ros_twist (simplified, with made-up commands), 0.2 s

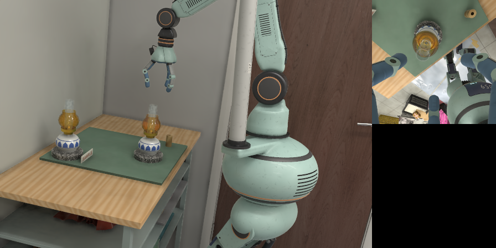R 329 214 305, 0 0 -100, -56 -83 0, 84, tips 0 -50 146, 43 25 147, -43 25 146. Base. Camera -903 1182 640, 71 -64 -29, -64 -76 12

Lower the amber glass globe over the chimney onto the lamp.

twist: {linear: {x: -0.003, y: -0.024, z: 0.045}, angular: {x: 0.00, y: 0.00, z: 0.00}}
gripper: {position: 0.085}
thumb: {thumb_x: 0.000, thumb_y: 0.000, thumb_z: 0.000}
index: {index_x: 0.000, index_y: 0.000, index_z: 0.000}
middle: {middle_x: 0.000, middle_y: 0.000, middle_z: 0.000}
cmd_vel: {linear: {x: 0.000, y: 0.000}, angular: {z: 0.00}}
